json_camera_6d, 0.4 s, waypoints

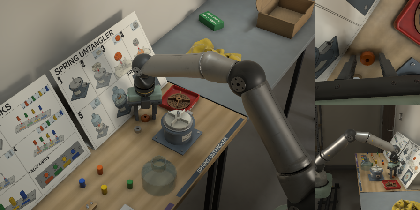R -42 40 1598, 0 73 68, 99 -7 7, 48. Camera 1125, 0 -74 -68
{"arm": {"position": [-0.042, 0.040, 1.598], "rotation": [-0.101, -0.674, 0.731, 0.995, -0.071, 0.073], "gripper": 0.048}}

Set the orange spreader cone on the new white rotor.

{"arm": {"position": [-0.042, 0.040, 1.598], "rotation": [-0.102, -0.674, 0.731, 0.995, -0.071, 0.073], "gripper": 0.000}}
